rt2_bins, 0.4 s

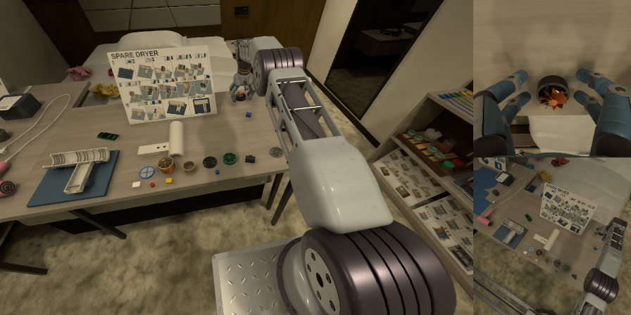R 1125 -22 27, 19 0 -98, -1 100 0, 67, tips 19 -42 147, 18 42 146, -18 42 146, -18 -42 147. Base. Camera 293 175 559, 62 -12 -78, -20 -98 0

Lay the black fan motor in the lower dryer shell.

0 128 128 124 128 128 128 158 128 136 128 128 121 128 128 121 128 128 136 128 128 128 128
